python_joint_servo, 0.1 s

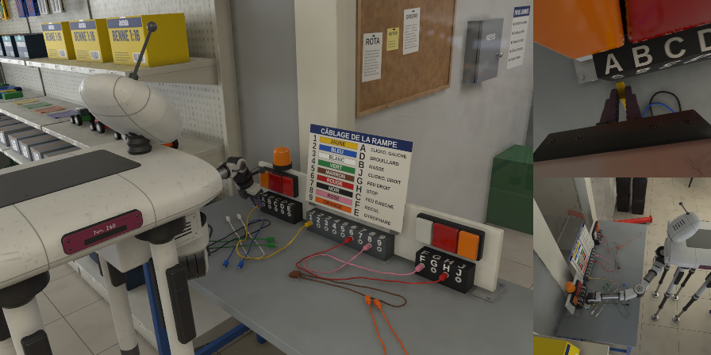R joints -66 89 86 56 -92 -68 13, 858 417 49, 43 -1 -90, -2 -100 0, 12. Torso joints 634. Base. Camera -255 -865 800, 63 69 -35, 72 -69 -6
arm.servo_j([-1.160, 1.558, 1.495, 0.972, -1.610, -1.195, 0.227])
arm.gripper.move(0.012)
torso.move(0.634)
base.move(0.000, 0.000, 0.000)

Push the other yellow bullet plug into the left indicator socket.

arm.servo_j([-1.128, 1.556, 1.489, 0.925, -1.609, -1.190, 0.242])
arm.gripper.move(0.000)
